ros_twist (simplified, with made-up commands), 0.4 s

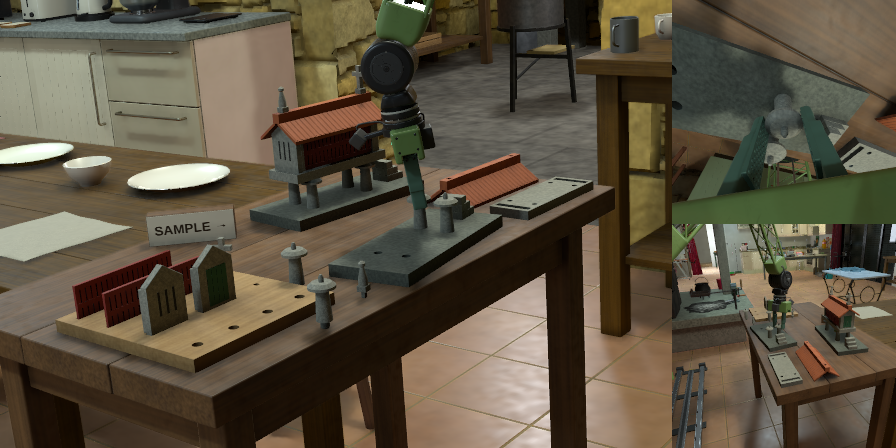R 731 -193 44, -14 0 -99, -4 -100 0, 39. Base. Camera 906 1613 548, -2 -96 -28, -100 4 -8

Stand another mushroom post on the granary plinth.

twist: {linear: {x: 0.000, y: 0.000, z: -0.007}, angular: {x: 0.00, y: 0.00, z: 0.00}}
gripper: {position: 0.050}
cmd_vel: {linear: {x: 0.000, y: 0.000}, angular: {z: 0.000}}
